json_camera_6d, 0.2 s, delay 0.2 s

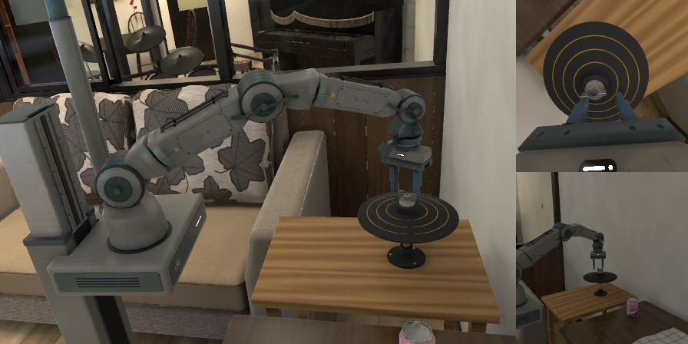R 379 45 1166, 12 90 42, -71 -22 67, 50. Base. Camera 1519, -12 -90 -42
{"arm": {"position": [0.379, 0.045, 1.166], "rotation": [-0.691, 0.380, -0.615, -0.713, -0.219, 0.666], "gripper": 0.050}, "base": [0.000, 0.000, 0.000]}

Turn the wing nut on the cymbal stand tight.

{"arm": {"position": [0.364, 0.055, 1.151], "rotation": [-0.775, 0.353, -0.524, -0.620, -0.264, 0.739], "gripper": 0.055}, "base": [0.000, 0.000, -0.001]}
